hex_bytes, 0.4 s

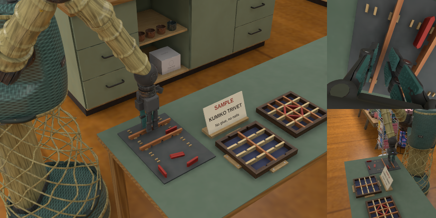R -84 943 1183, 1 100 1, 57 0 -82, 23. Base. Camera 982, -2 59 81, 100 3 0

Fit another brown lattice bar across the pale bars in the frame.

801801858800800800CAA800800800
